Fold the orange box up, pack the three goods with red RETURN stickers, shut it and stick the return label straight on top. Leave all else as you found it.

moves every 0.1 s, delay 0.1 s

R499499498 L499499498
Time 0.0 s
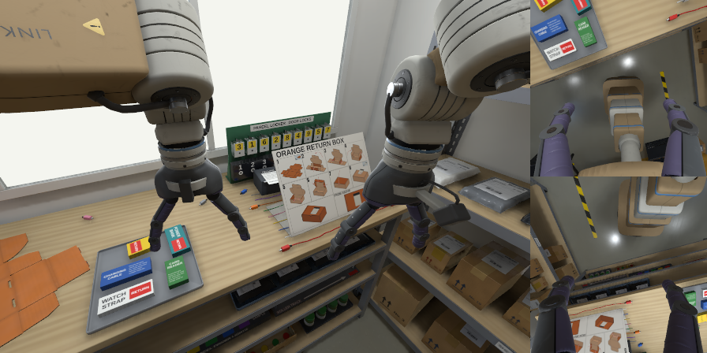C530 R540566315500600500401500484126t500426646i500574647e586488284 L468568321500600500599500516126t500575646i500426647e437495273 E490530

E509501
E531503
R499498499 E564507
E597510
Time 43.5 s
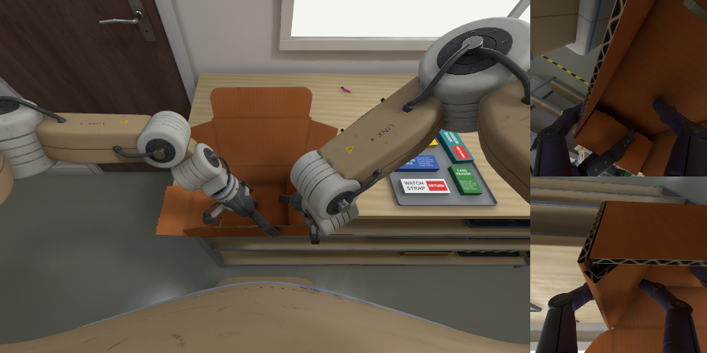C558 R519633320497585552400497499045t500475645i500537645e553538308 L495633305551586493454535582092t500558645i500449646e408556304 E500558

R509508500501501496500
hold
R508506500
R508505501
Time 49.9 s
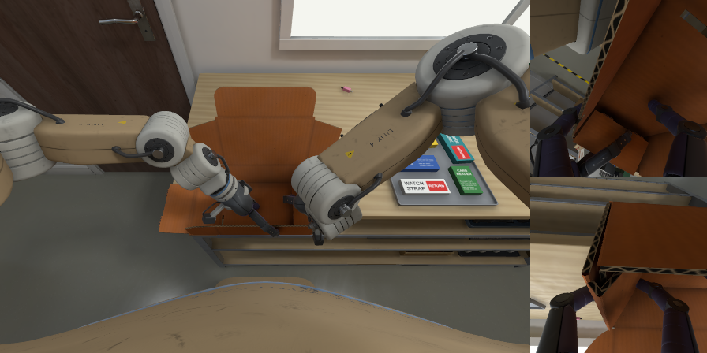C558 R521634320498584555400499498036t500480643i500532645e553539308 L495633305552585492454536581086t500551645i500448646e407557303 E500558

R504513501509501498500t500515495i500461486
R504517501508501498500t500514495i500463488e479521491
R504520501506501498500t500513496i500465490
R505520501503501497500i500467491
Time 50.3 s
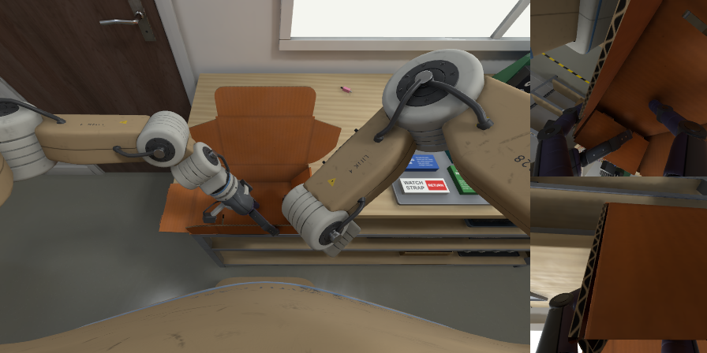C558 R521635321497576565400498498036t500478643i500530644e545544306 L495633306552585492454536581087t500552645i500449646e407557304 E500558

R501500501500500500500t500514496i500469493 L501500501500500500500
hold
R502503502
hold
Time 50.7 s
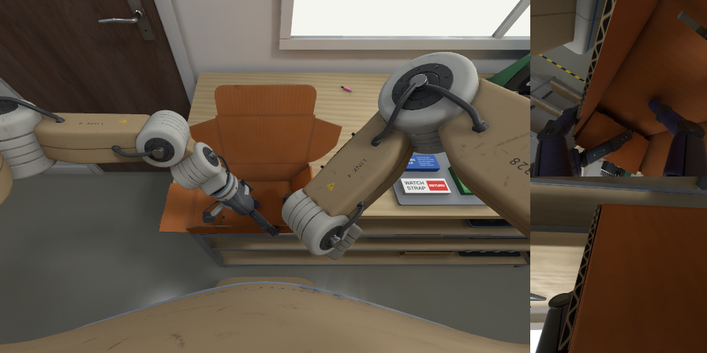C558 R520634321496575566400496498036t500475645i500527645e544545305 L495632306552585493454534582087t500552646i500448646e407557303 E500558

Rt500518494
hold
R502503498500500499500t500517494i500473492 L501500498i500502500
Ri500474492 Lt500501500i500499500
Lt500502500i500497500
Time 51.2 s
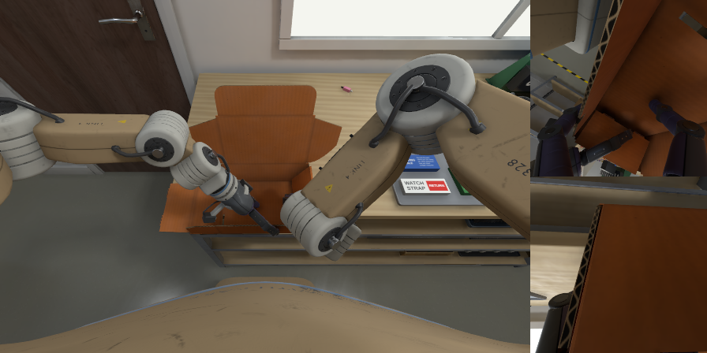C558 R520634321496575566400497498036t500475645i500527645e543545305 L495632306552585493454535582087t500553646i500449646e407557303 E500558

Li500496500
hold
Lt500502500
L501499497
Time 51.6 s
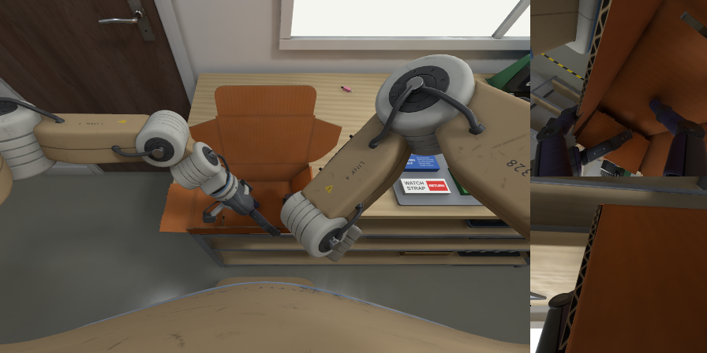C558 R521634321496575566400497497036t500475645i500527645e543545304 L495632305552585492454536581091t500554646i500445646e407557303 E500558

L502498496t500503500
L502493496
L502485496
L501476496t500499500
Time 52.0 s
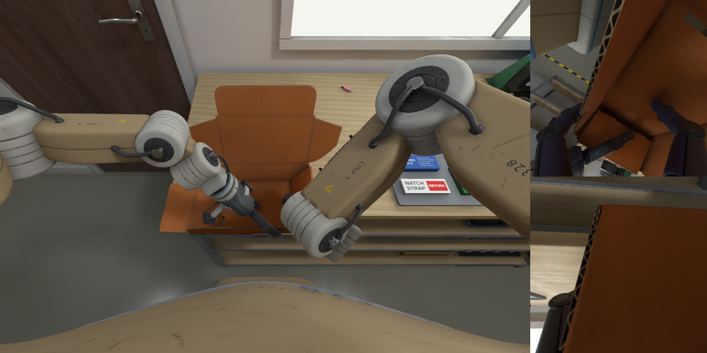C558 R521634320496575566400497497036t500475645i500527645e543545304 L495631304552585492454536581094t500556646i500445646e407556303 E500558

L500469497499499500500
L496467498497495497500
L492469499495491494500
L488474500492485491500
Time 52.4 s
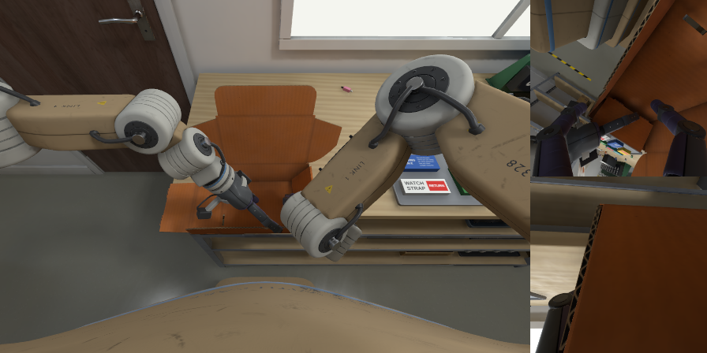C558 R520634320496575566400496497036t500475645i500527645e543545304 L494619304554584492452539579094t500555646i500445646e404551304 E500558

L484480501489479488500
L482484502487477486500
L480485503487476485500t500497500i500503500e455509467
L478488500488478485500t500496501i500507501
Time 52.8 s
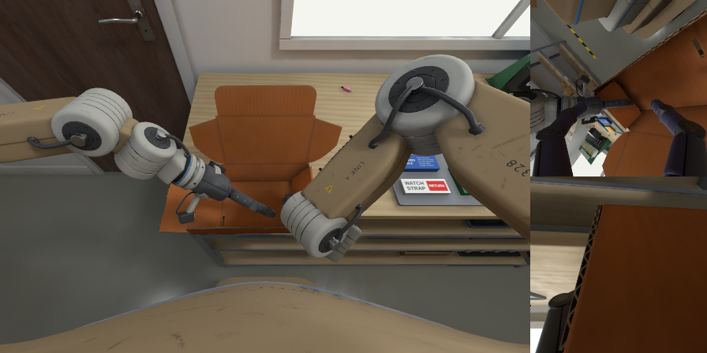C558 R521634320496575566400497497036t500475645i500527645e544545304 L488610305569573498440558556093t500555646i500445646e387553296 E500558

L476490495488480485500t500499500i500503500
L474494489489483484500t500497500i500507500
L471499483490485484500t500487500i500520499
L469502479491487484500t500497500i500502500
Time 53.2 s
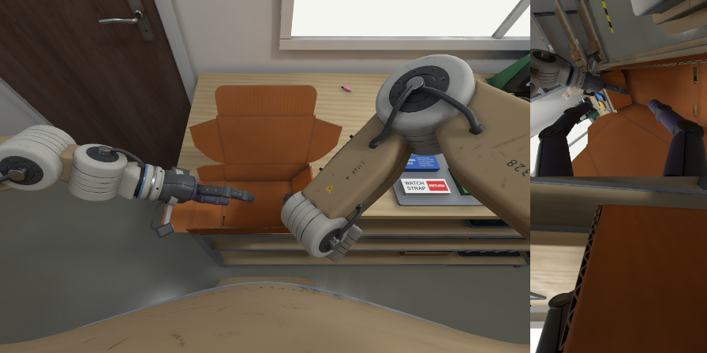C558 R521634321496575566400497497036t500475645i500527645e544545304 L478605303582556510443579525085t500552646i500450647e369556277 E500558

L469503477491488484500t500500499
L472509478492490484500
L475518481494491484500t500501500
L480529486497493486500
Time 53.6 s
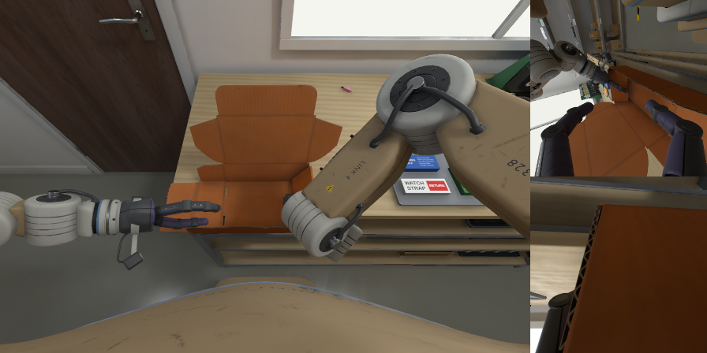C558 R521634321496575567400497497036t500475645i500527645e544545305 L464607295591538519461592504077t500548646i500454647e358554256 E500558

L487537490499495488500
L493534493500497491500
L496523495501498494500
L499512497
